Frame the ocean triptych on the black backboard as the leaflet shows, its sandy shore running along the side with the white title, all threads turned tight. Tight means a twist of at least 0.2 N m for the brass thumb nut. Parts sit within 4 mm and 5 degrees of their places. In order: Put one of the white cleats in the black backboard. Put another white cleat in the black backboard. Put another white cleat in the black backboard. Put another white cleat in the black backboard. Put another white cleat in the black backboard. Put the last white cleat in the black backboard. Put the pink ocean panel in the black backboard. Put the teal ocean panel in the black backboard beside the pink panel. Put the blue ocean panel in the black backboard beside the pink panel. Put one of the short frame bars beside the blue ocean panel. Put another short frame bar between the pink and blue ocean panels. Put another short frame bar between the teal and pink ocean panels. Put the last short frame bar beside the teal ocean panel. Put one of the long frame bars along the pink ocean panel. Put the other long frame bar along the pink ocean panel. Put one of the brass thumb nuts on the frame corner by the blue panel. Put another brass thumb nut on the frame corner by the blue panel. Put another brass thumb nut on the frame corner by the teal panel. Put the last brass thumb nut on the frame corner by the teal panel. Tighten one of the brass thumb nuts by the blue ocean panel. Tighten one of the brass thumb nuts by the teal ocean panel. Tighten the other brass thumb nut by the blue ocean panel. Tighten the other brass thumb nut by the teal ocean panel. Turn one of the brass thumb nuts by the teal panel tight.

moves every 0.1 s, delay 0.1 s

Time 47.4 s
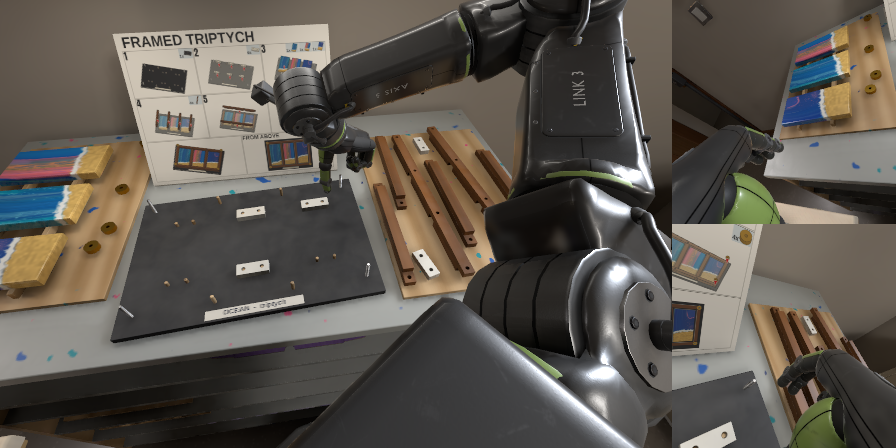C550 R504602369499600499559502581065t515507625i524587626m507587626r490541566l479539560e559531346 L379572266500600500566500425096t515512623i521394624m504394625r487393622l472396602e379551177 E459550

R541500543501479499500e556540479
R542499544501479499500e549534475
R542499544501479500500
R542499544501478500500
R541499544502478500500i500501500m500501500
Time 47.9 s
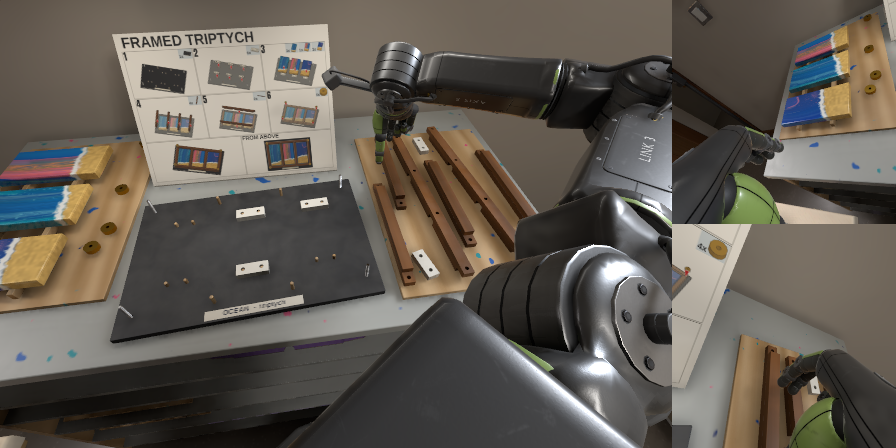C550 R527602393500600499523501597066t515506625i524587626m507587626r490541566l479539560e587549334 L379572266500600500566500425096t515512623i521394624m504394625r487393622l472396602e379550177 E459550

R542498544502479501500
R541499543501480501500
R535500538501482500500
R528502531502485500500
R518508520502491500500
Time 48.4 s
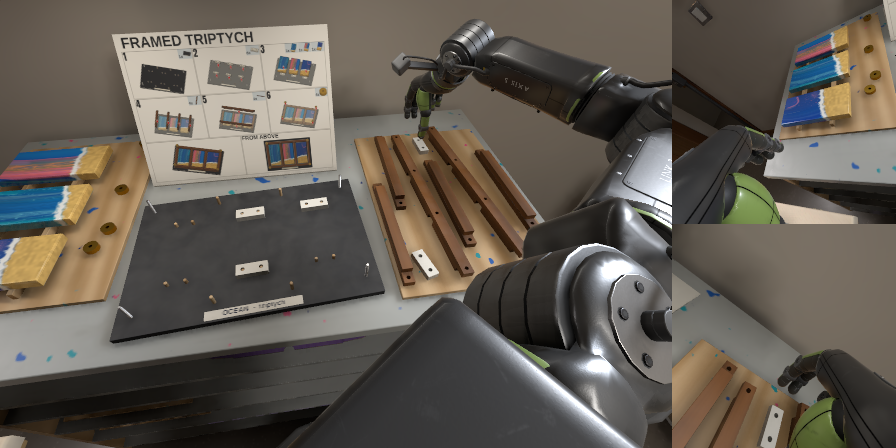C550 R548603415500600499486501599067t515506625i524588626m507588626r490541566l479539560e594554328 L379572266500600500566500425096t515512623i521394624m504394625r487393622l472396602e378550177 E459550

R510512510501496500500
R503508503
R500502500
R499499499501500500500
hold
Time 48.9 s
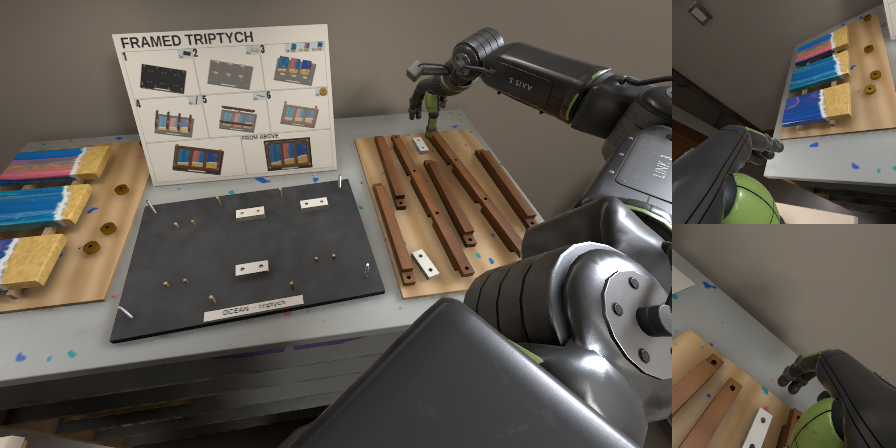C550 R552607419500600500480500598067t515506625i524588626m507588626r490541566l479539560e593554329 L379572266500600500566500425096t515512623i521394624m504394625r487393622l472396602e378550177 E459550

R500500498
R502510495
R504521492
R504523493499500501500
R502519495
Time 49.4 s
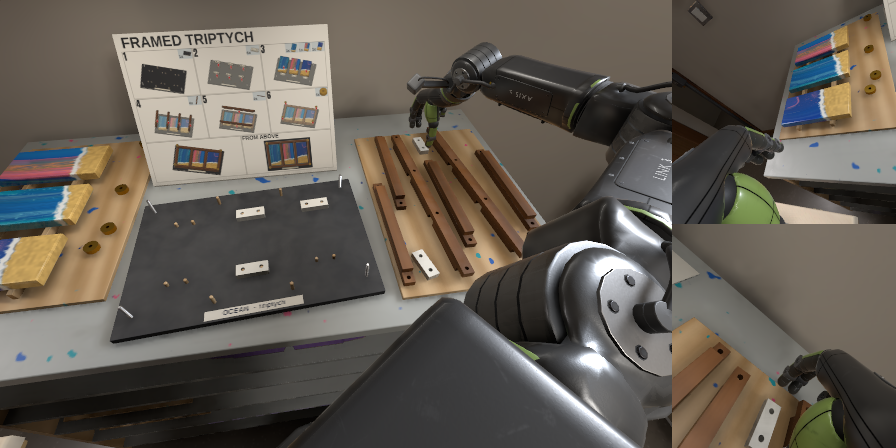C550 R553613417500600500480500598067t515506625i524588626m507588626r490541566l479539560e594555328 L379572266500600500566500425096t515512623i521394624m504394625r487393622l472396602e378550177 E459550

R500514497
R499510498
R499504499
hold
Rm500501500
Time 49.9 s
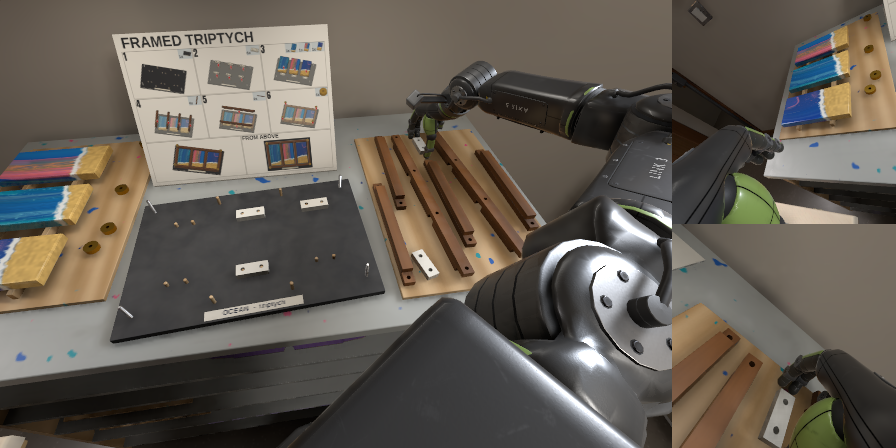C550 R553619417500600500480500598067t515506625i524588626m506587626r490541566l479539560e594555328 L379572266500600500566500425096t515512623i521394624m504394625r487393622l472396602e378550178 E459550

Rt500505500i500495500m500494500
Rt500511500i500489500m500488500
Rt500511500i500489500
Rt500510500i500490500m500490500
Rt500504499i499499499m500499499r500500499l500500499
Rt501512498i499497499m500497498r500500497l501500497
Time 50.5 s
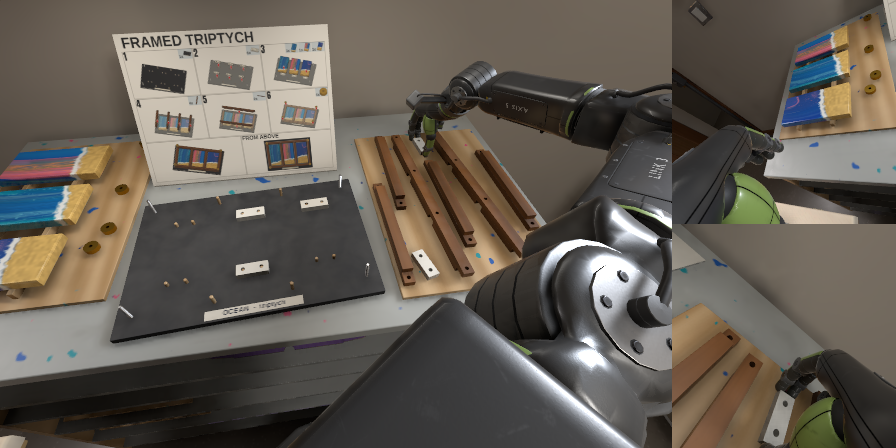C550 R553619417500600500480500598053t515512625i524579626m506580626r490541566l479539560e594555328 L379572266500600500566500425096t515512623i521394624m504394625r487393622l472396602e378550178 E459550

Rt502518497i499495499m500494498
Rt501516498i499493500r500500497l501501497
Rt501517498i499489499m500490499r500500497l501500497
hold
Rr500500497l500500498
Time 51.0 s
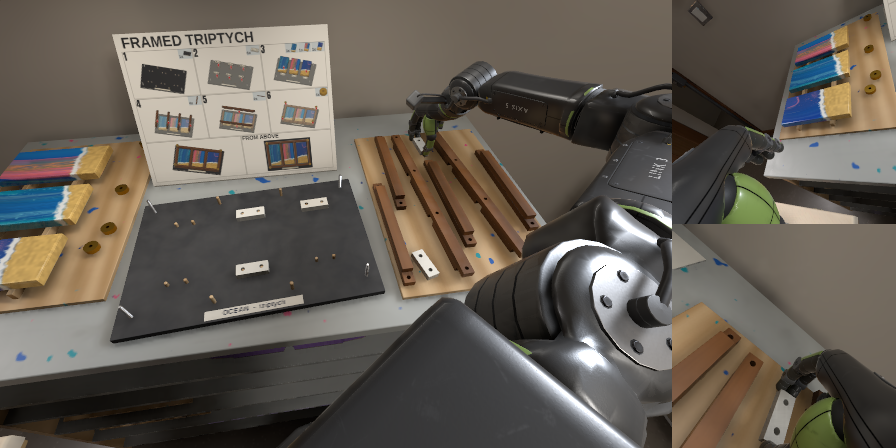C550 R553619417500600500480500598051t515514624i524580625m507580625r490541562l479539556e594555328 L379572266500600500566500425096t515512623i521394624m504394625r487393622l472396602e378550178 E459550

Rt501518498i499490499m499491498r500500497l500500498
hold
R500497499r500501497l500501498
R498482497500502500500
R494466492500504500500
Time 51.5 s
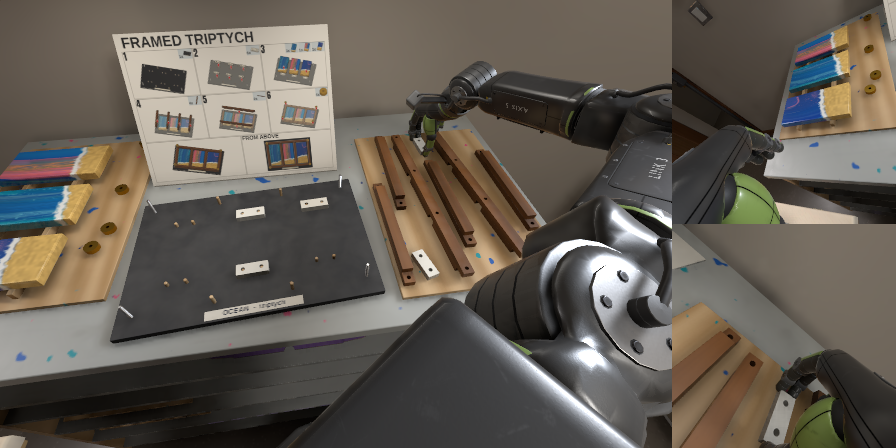C550 R553619417500600500480500598051t515513624i523579625m506579625r491540558l479539553e594555328 L379572266500600500566500425096t515512623i521394624m504394625r487393622l472396602e378550177 E459550

R484463476500511500500i500491499r499501499l500501499
R474470462500519500500
R468482454500525499500
R465493449500527499500t500518497r500501499l500501499
R463499448500527500500
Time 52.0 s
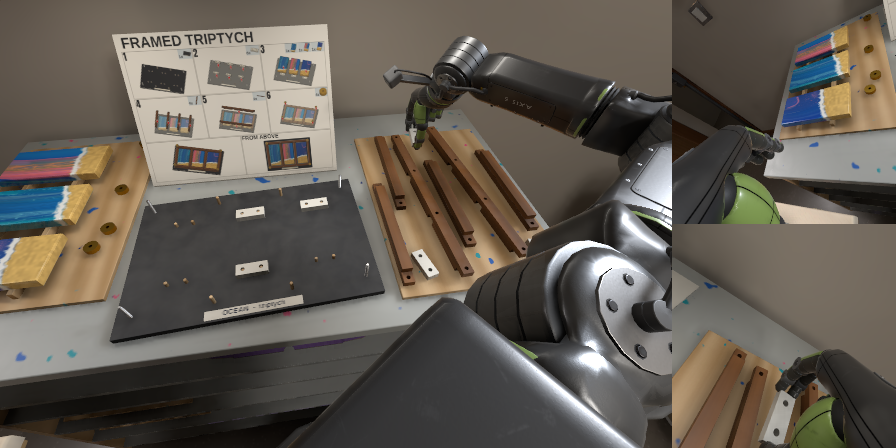C550 R543605403500600500506500600051t515513624i524579625m506579625r490542557l478541551e597556325 L379572266500600500566500425096t515512623i521394624m504394625r487393622l472396602e378550178 E459550

R464500448499528500500
R464500448499528499500e468483529
R464500448499527499500e459478532
R464499448499527499500
R465499448499528499500
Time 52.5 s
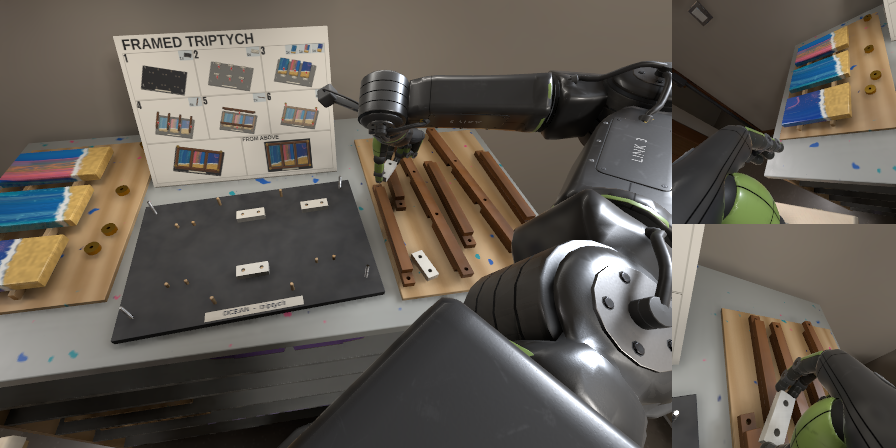C550 R523605375499600501555499584051t514513624i524579625m506579625r490543556l478542551e584549337 L379573266500600500566500425096t515512623i521394624m504394625r487393622l472396602e378551177 E459550

R464499447499528500500e437477527
R464500447499527500500e431467519
R465499448499528499500e428464511
R466500449499528499500e432477505
R471508456499523500500e445494503
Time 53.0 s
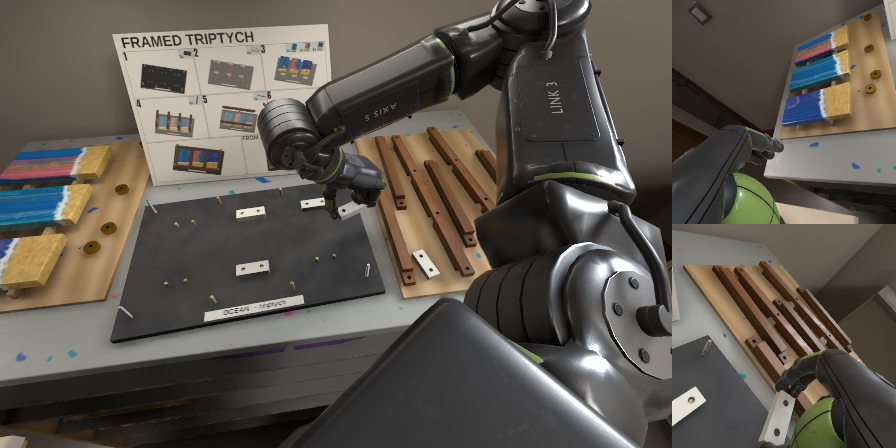C550 R504605347500600501589500546051t514513624i524579625m506579625r490543556l478542551e550534349 L379572266500600500566500425096t515512623i521394624m504394625r487393622l472396602e379550177 E459550

R479518467499517500500
R489522481499511500500t502518498i499491499
R496521492
R499513497499501501500
hold
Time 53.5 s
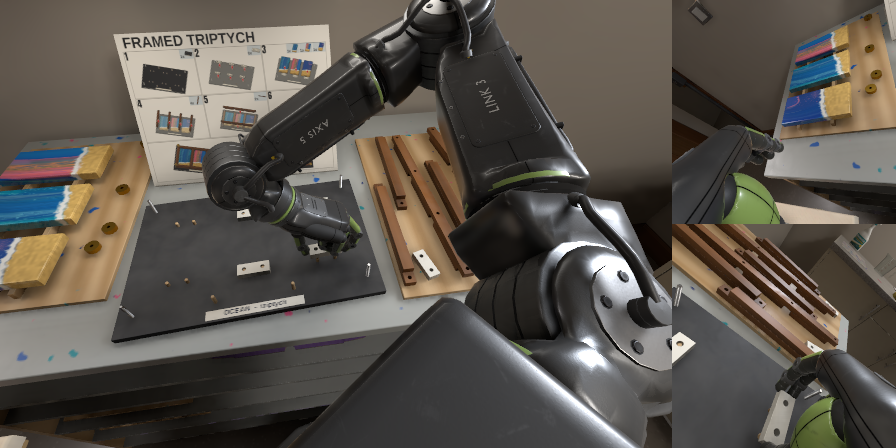C550 R494613333501600501598499521051t515513624i524579625m506579625r490543556l478542551e531536350 L379572266500600500566500425096t515512623i521394624m504394625r487393622l472396602e379551177 E459550

hold
hold
hold
hold
R503500500500501502500
R504502501501501503500
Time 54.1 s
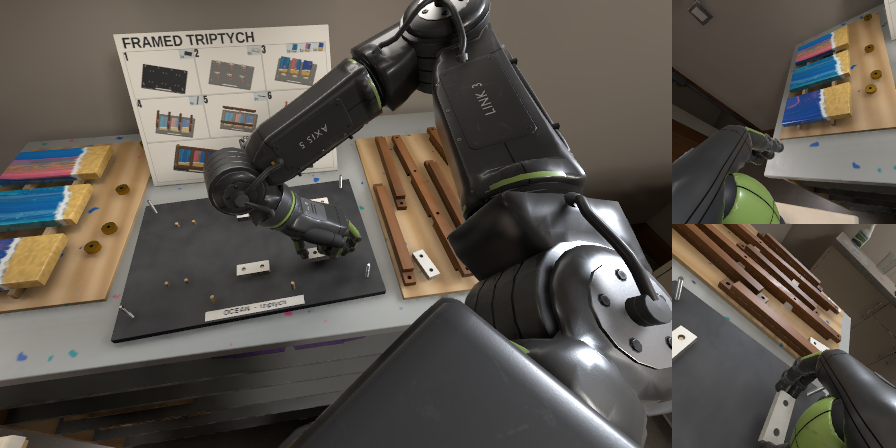C550 R494614333500600500598500520051t515513625i524579625m506579625r490543556l478542551e531537350 L379572266500600500566500425096t515512623i521394624m504394625r487393622l472396602e379551177 E459550

R503503501501501502500
R502503500
R501503499
R501504499
R501505499
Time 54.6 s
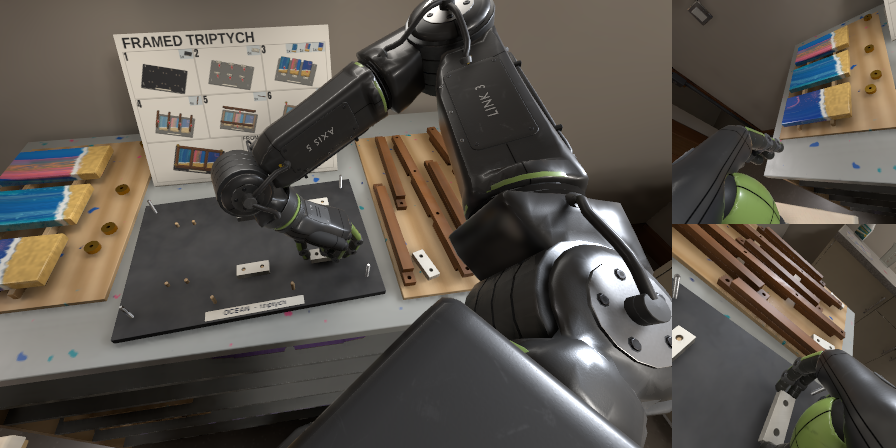C550 R495616333498600501598502519051t515513625i524579625m506579625r490543556l478542551e532538351 L379572266500600500566500425096t515512623i521394624m504394625r487393622l472396602e379551177 E459550

R501505500
R501505500
R501504500
hold
hold
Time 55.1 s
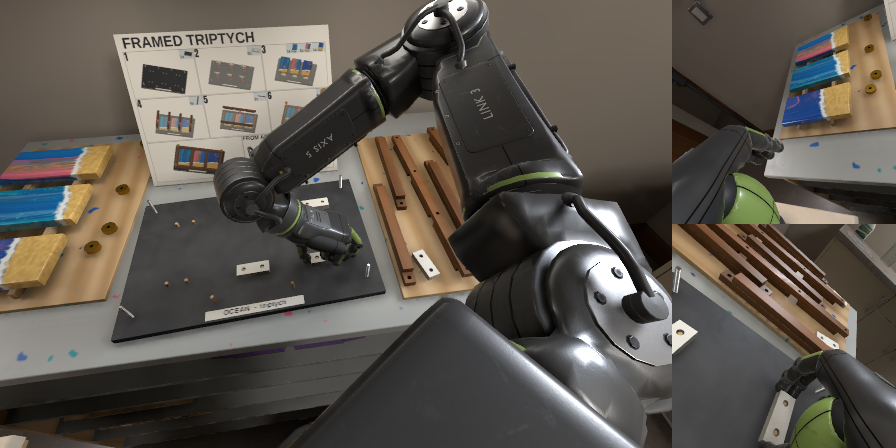C550 R495619333498600501598502519051t515513625i524579625m506579625r490543556l478542551e532539351 L379572266500600500566500425096t515512623i521394624m504394625r487393622l472396602e379551178 E459550

hold
R501499500
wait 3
Rt500514498i499493499m500494499
Rt500505500i500498500m500498500
Rt500499500i500501500m500501500
Rt500497500i500503500m500503500
Rt500495500i500505500m500505500
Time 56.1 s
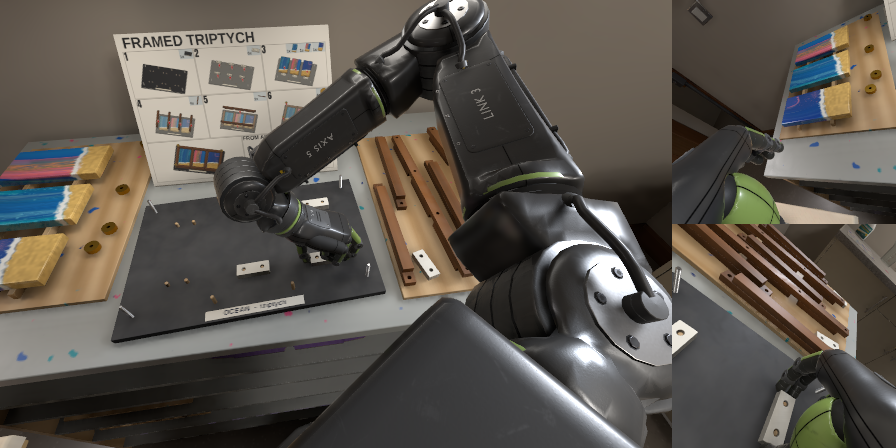C550 R495619333498600501598502519053t515512625i524580625m506580625r490543556l478542551e532539351 L379572266500600500566500425096t515512623i521394624m504394625r487393622l472396602e379551177 E459550

Rt500494500i500507500m500508500r500500503l500498504
Rt500496500i500505500m500508500r500499504l500499503
Rt500499500m500506500r500498507l501498506
Rm500504501r500499504l500499502
R501495499r500500504l500500502
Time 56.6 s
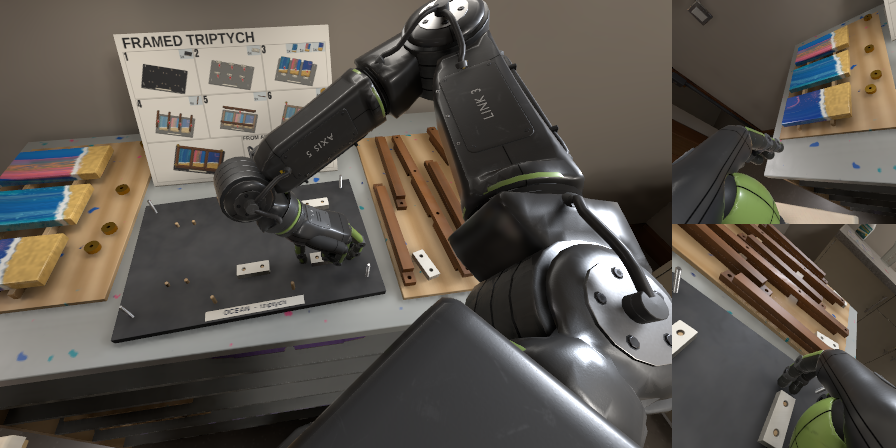C550 R495619333498600501598502519067t515506625i524587625m506589625r490541560l478540554e532539351 L379572266500600500566500425096t515512623i521394624m504394625r487393622l472396602e379551177 E459550

R501488499r500500502l500500502
R504475499500503500500m500498500r500500502
R509466499500508500500m500496500r500500502
R521467498500518500500r500500502l500500502
R533475497499528500500r500499501
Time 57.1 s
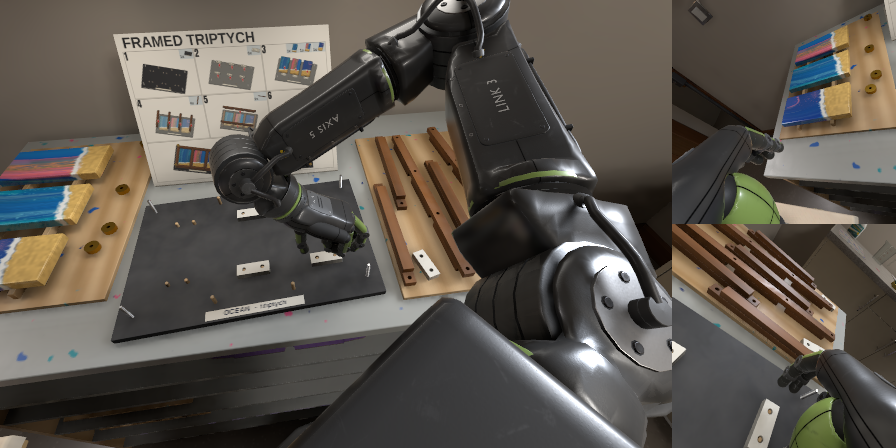C550 R497609333498600501599502514067t515507625i524587625m506589626r490541565l478540558e536535350 L379572266500600500566500425096t515512623i521394624m504394625r487393622l472396602e379551177 E459550

R538486498499532500500r500499501l501500501
R540494498499533500500e550506492
R540498497499534499500
R538499497500534499500t500499500m500501500
R538500497500533499500
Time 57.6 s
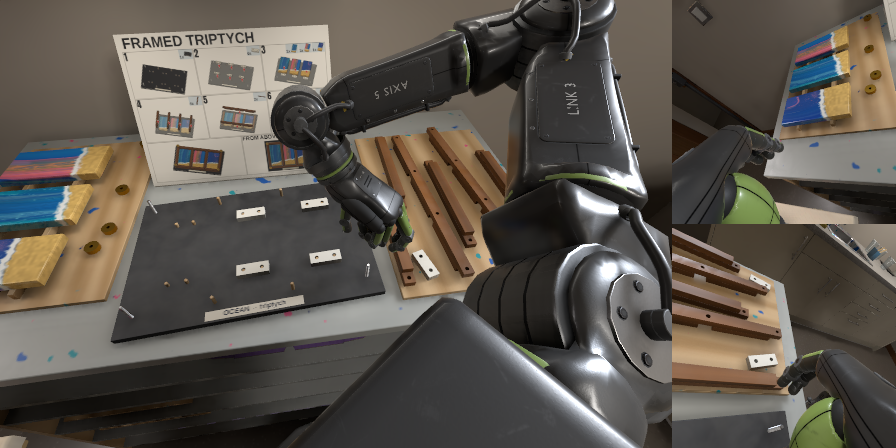C550 R516602331498600501590502457066t515507625i524587625m506587626r490540566l479540559e562537346 L379572266500600500566500425096t515512623i521394624m504394625r487393622l472396602e379551177 E459550

R538500497499532500500
R538501497499532500500
R534503497500530499500
R524509497500521499500
R512514498500511500500
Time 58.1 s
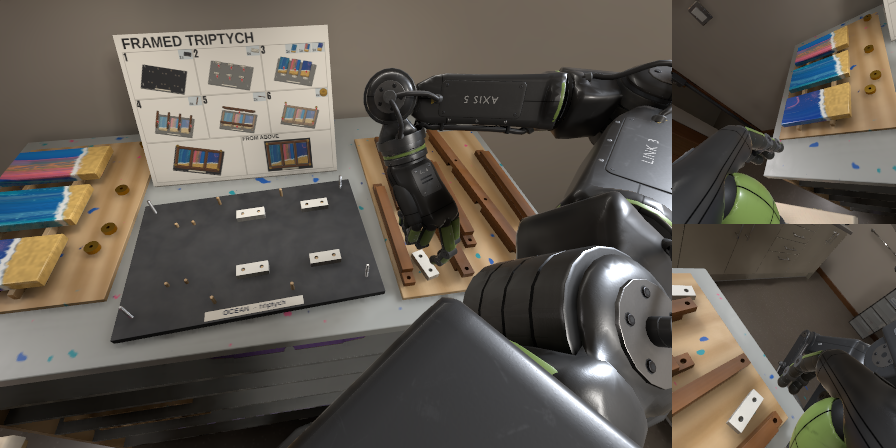C550 R536603330499600500549501413067t515506625i524587625m506588626r490540566l479540559e590551332 L379572266500600500566500425096t515512623i521394624m504394625r487393622l472396602e378551177 E459550

R504511499
R501503500
R500499500
hold
hold
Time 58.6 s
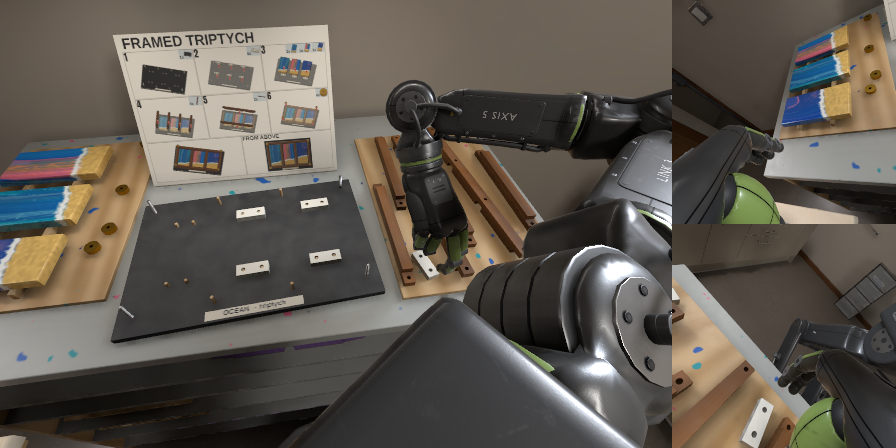C550 R539607330499600500540501408067t515506625i524587625m506588626r490540566l479540559e594555328 L379572266500600500566500425096t515512623i521394624m504394625r487393622l472396602e379551178 E459550

hold
R499499499
hold
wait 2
R501512499
R501523499
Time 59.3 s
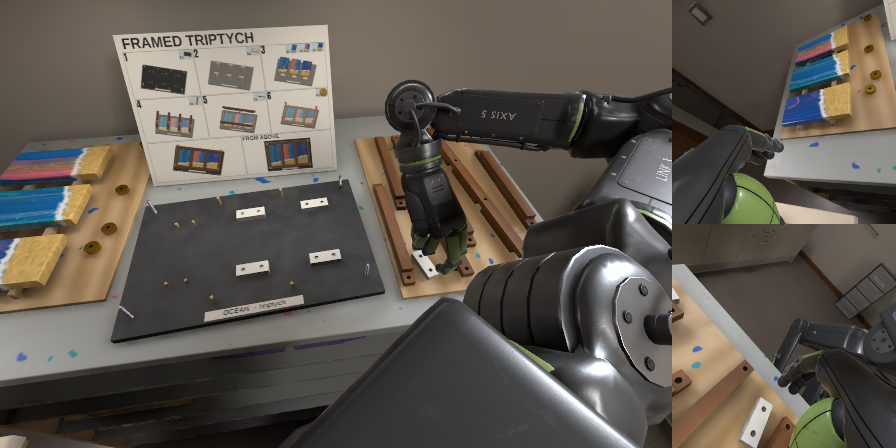C550 R539607330499600500540501408067t515506625i524587625m506588626r490540566l479540559e594555328 L379572266500600500566500425096t515512623i521394624m504394625r487393622l472396602e379551178 E459550

R501524499
R500519499500501500500
R500514499
R500509500
R500505500
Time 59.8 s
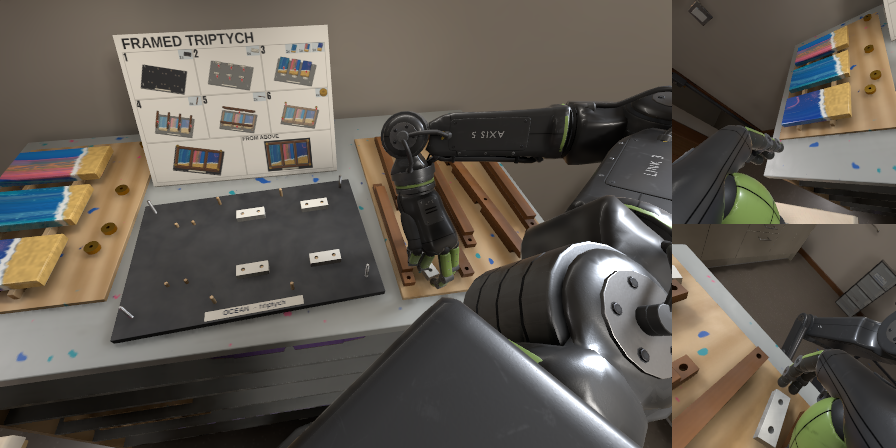C550 R539618329500600500539500408067t515506625i524587625m506588626r490540566l479540559e593555329 L379572266500600500566500425096t515512623i521394624m504394625r487393622l472396602e379551178 E459550

hold
hold
Rt500505500i500494500m500494500
Rt500511500i500488500m500488500
Ri500488500
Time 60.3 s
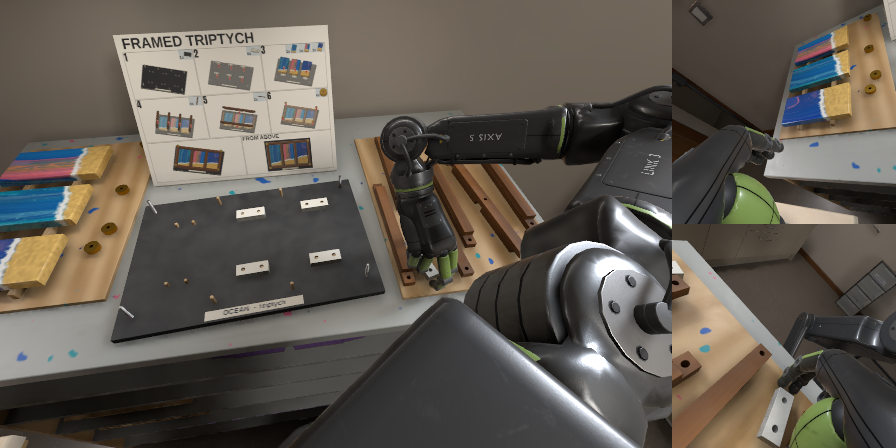C550 R539620330500600500539500408063t515508625i524584625m506587625r490540566l479540559e593555330 L379572266500600500566500425096t515512623i521394624m504394625r487393622l472396602e379551178 E459550

Rt500511500i500495500m500489500
Rt500500499i500499500m500500499
Rt501507499i499497499m500497499r500500499
Rt501513499i499493499m500494499r500500497l500500497
Rt501518499i499491499m500492499
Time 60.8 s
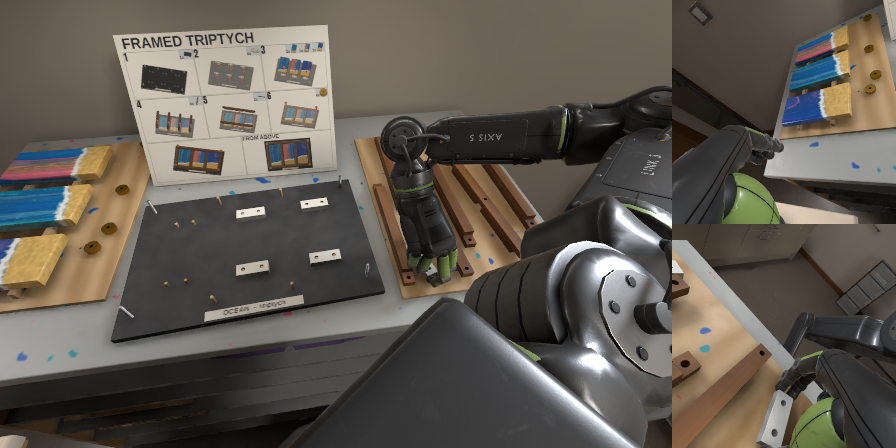C550 R539620330500600500539500408053t515511624i524579625m506579625r490540566l479540559e593555330 L379572266500600500566500425096t515512623i521394624m504394625r487393622l472396602e379551178 E459550

Rt501517498r500500497
Rt501519498i499489499m500491498r500500497l501500498
Rr500500497l501501498
Rr500500497l501501498
Rr500500497l500500498
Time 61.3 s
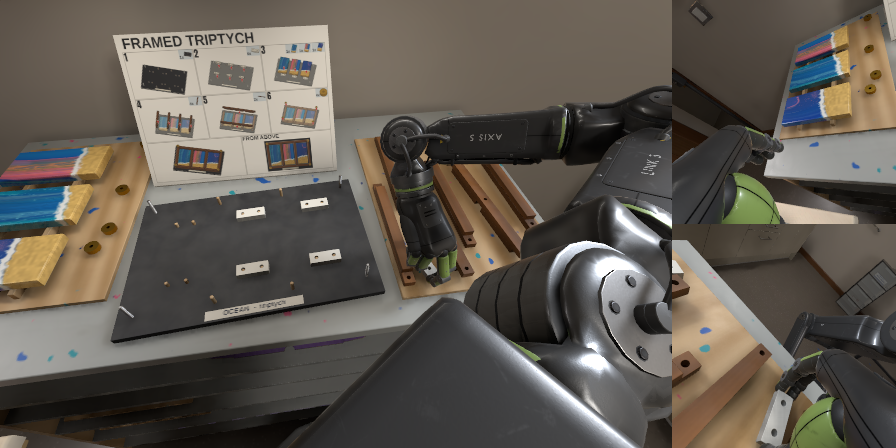C550 R539620330500600500539500408051t515512625i524578626m506578625r490540561l479540554e593555330 L379572266500600500566500425096t515512623i521394624m504394625r487393622l472396602e379551178 E459550

hold
Rr500501497l500500498
R500497499
R497483499500499500500
R492469499500497500500r499501499l500501499
R476465497500491500500
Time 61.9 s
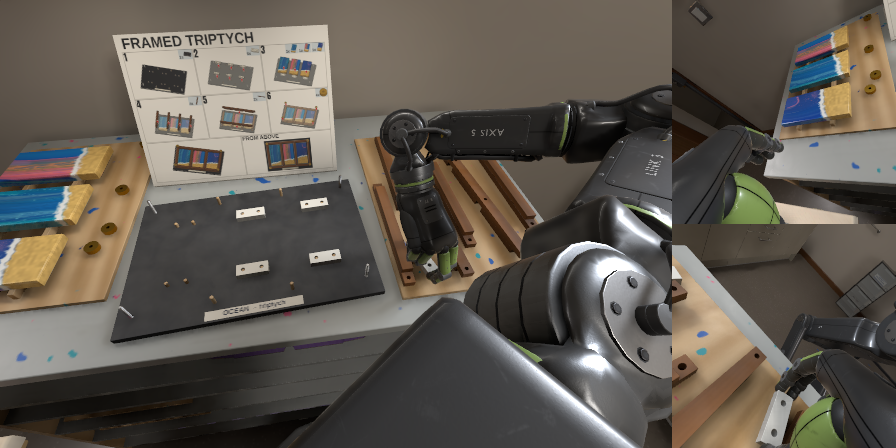C550 R538615329500600500540500408051t515512625i524577626m506578625r491541557l479540552e593554329 L379572266500600500566500425096t515512623i521394624m504394625r487393622l472396602e378551177 E459550

R460470495500485500500
R448482494500481499500r500502499
R442493494500480500500
R441499494500479500500
R442500493500479500500
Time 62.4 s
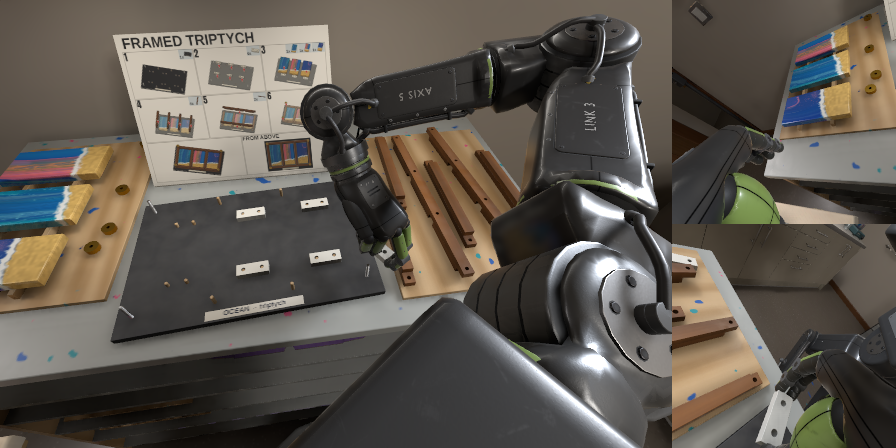C550 R513605327500600500566500425051t515512625i524577626m506578625r490543556l478541551e569542345 L379572266500600500566500425096t515512623i521394624m504394625r487393622l472396602e379551177 E459550

R443499493500479501500
R442499493500479501500
R443500494500479501500
R443500494500478501500
R442499494500478501500e432492482
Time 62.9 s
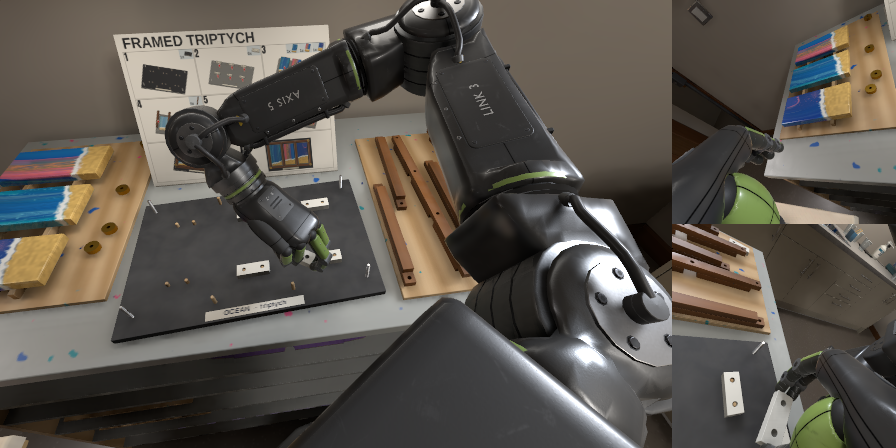C550 R482605324500600500591500457051t515512625i524577626m506578625r490543556l478541551e528538350 L379573266500600500566500425096t515512623i521394624m504394625r487393622l472396602e379551177 E459550

R443499494500479501500e436487475
R443499494500479501500e439487469
R442499495500479501500e443495466
R443499496501479501500
R446501496501479502500e454516467
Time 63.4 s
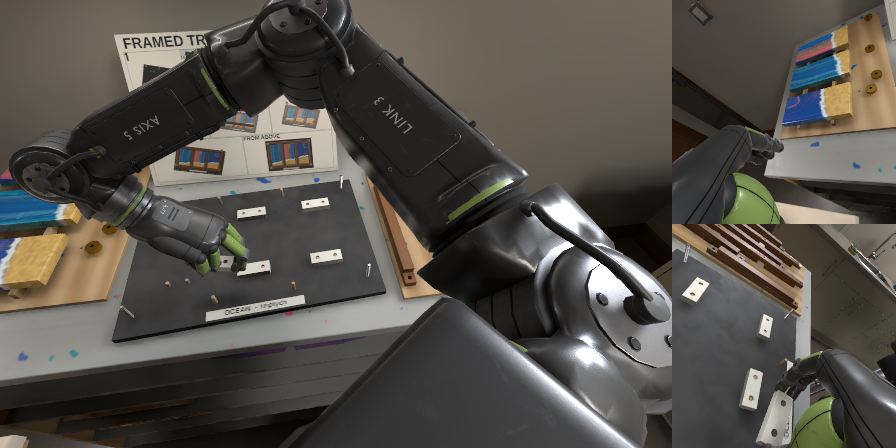C550 R449605321501600499600499496051t515512625i524577626m507578625r490543556l478541551e494534336 L379573266500600500566500425096t515512623i521394624m504394625r487393622l472396602e379550178 E459550

R455508496501483502500e464526473
R469517498500488501500e475532481
R484520500500493501500e486529490
R495519502501497501500e495523497
R500511502e500514500
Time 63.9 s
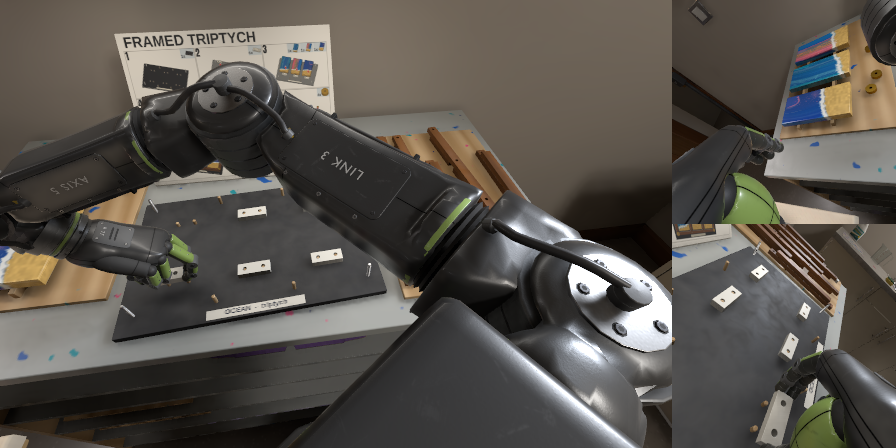C550 R431612319500600499598500520051t515512625i524577626m507578625r490543556l478541551e477546324 L379572266500600500566500425096t515512623i521394624m504394625r487393622l472396602e380550178 E459550

R502503501
hold
hold
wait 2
R502499501
R503499501
